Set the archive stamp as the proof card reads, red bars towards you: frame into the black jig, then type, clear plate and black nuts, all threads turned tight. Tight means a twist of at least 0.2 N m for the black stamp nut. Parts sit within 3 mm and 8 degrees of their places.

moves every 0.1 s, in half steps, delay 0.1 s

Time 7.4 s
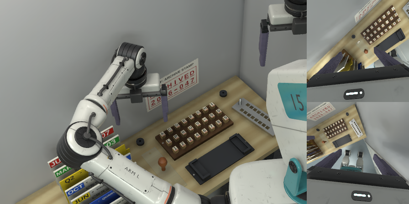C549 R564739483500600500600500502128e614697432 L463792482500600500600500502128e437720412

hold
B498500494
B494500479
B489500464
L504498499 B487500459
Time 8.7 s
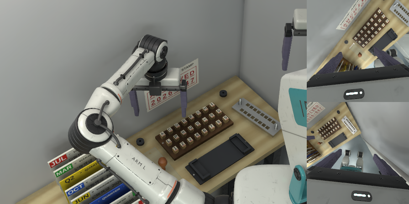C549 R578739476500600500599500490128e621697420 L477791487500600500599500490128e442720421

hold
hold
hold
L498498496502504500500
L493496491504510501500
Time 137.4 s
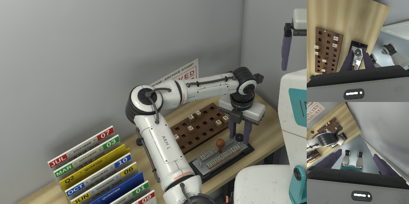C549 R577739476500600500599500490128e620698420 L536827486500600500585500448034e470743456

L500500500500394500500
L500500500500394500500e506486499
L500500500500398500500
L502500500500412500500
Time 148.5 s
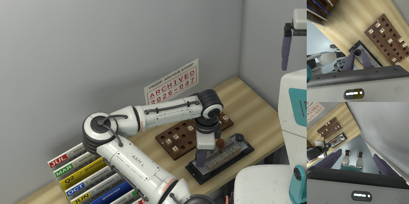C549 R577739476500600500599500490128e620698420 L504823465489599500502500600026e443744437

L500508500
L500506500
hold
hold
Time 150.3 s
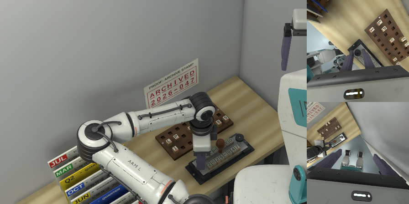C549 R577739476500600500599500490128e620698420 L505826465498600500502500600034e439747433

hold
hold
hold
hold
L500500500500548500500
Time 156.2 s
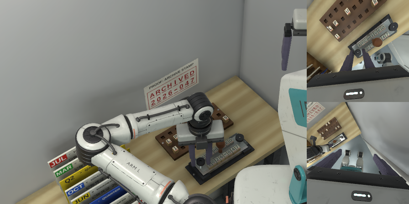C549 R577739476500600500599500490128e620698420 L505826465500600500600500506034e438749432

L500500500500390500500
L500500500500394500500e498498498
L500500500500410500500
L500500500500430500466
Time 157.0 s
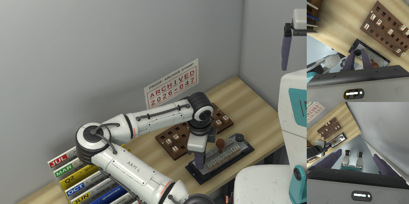C549 R577739476500600500599500490128e620698420 L505826465499600500525500597025e438749433

hold
L500502500500546500500e498498498
L500502500500594498500
L500502500500608500500e498500498
L500502500500608500500
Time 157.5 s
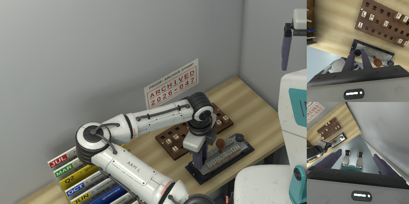C549 R577739476500600500599500490128e620698420 L505826465500600500557500582025e438749432

L500502500500610500500
L500502500500610500500e500500500
L500502500500608500500
L500502500500608500500
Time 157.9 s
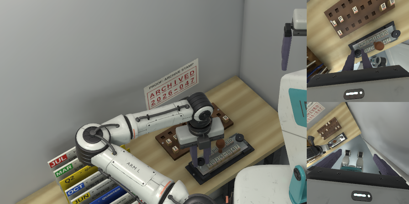C549 R577739476500600500599500490128e620698420 L505826465500600500599500514024e438749432

L500502500500610500500
L500502500500610500500e500500500
L500502500500610500500
L500502500500610500500
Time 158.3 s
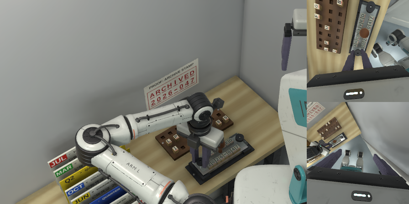C549 R577739476500600500599500490128e620698420 L505826465500600500577500436024e438750432

L500502500500608500500e500502500
L500502500500608500500
L500502500500610500500
L500502500500610500500e498498498
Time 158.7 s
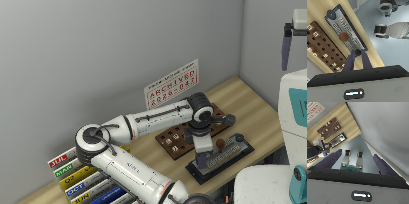C549 R577739476500600500599500490128e620698420 L505826465500600500515500401024e438750432

L500502500500608500500
L500502500500608500500
L500502500500610500500
L500502500500610500500e500502500
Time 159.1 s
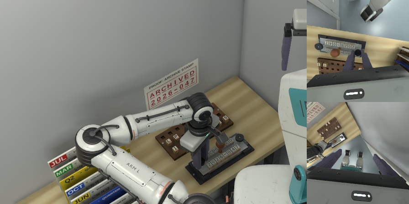C549 R577739476500600500599500490128e620697420 L505826465500600500429500430024e438750432

L500502500500608500500
L500502500500608500500
L500502500500610500500e500500500
L500502500498606500500
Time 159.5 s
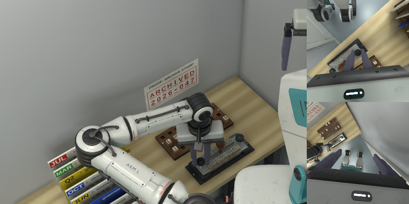C549 R577739476500600500599500490128e620698420 L505826465500600500400500506024e438751432

L500502500498590500500
L500502500500570500510
L500502500500540500500
hold
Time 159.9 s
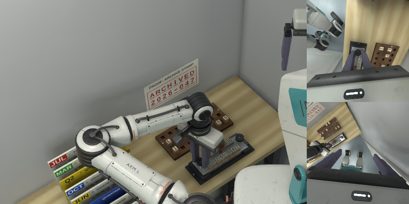C549 R577739476500600500599500490128e620697420 L505826465500600500426500568024e438752433

hold
hold
hold
L500498500502452500500e500494498
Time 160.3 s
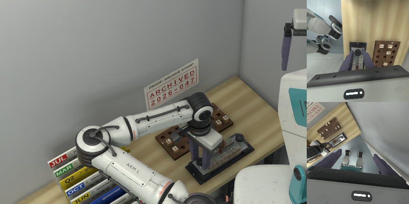C549 R577739476500600500599500490128e620697420 L505827465500600499430500572034e438752433

L500498500502404500500
L500498500500390500500e500492498
L500500500500388500500
L500500500500388500500
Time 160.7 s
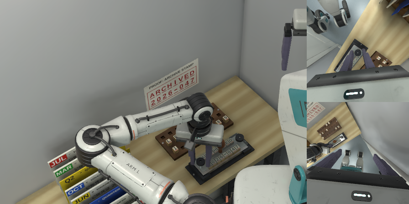C549 R577739476500600500599500490128e620698420 L505826465500600500401500512034e438751432

L500500500500388500500
L500500502500386500500e500494500
L500500500500386500500
L500500500500388500500
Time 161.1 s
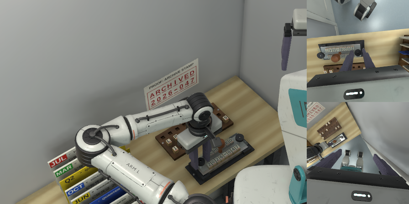C549 R577739476500600500599500490128e620698420 L505826465500600500426500432034e438750432

L500502500500388500500
L500500500500388500500e500494500
L500500500500388500500
L500500500500388500500
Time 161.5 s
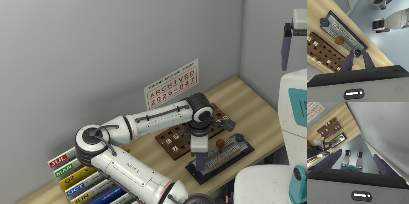C549 R577739476500600500599500490128e620698420 L505826465500600500503500400034e438750432

L500500500498388500500e502496502
L500500500500388500500
L500500500500388500500
L500500500500386500500e500496500
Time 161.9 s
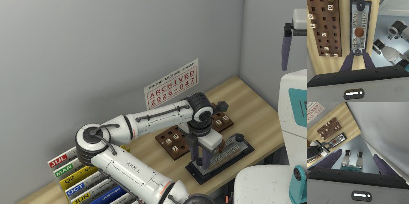C549 R577739476500600500599500490128e620698420 L505826465500600500578500437034e438749432

L500500500500386500500
L500500500500388500500
L500500500500388500500e498496498
L500500500500388500500
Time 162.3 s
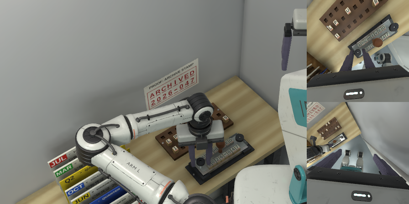C549 R577739476500600500599500490128e620698420 L505826465500600500598500518034e438749432

L500500500500388500500
L500500500500388498500e500498498
L500500500500390498500
L500500500500408500500
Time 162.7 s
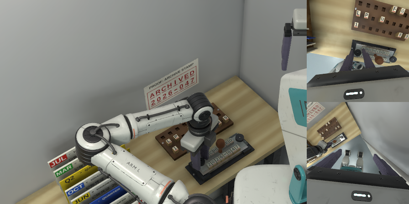C549 R577739476500600500599500490128e620697420 L505826465500600500560500580034e438749432

L500500500500430500465
L500500500500460500500e502494500
hold
hold
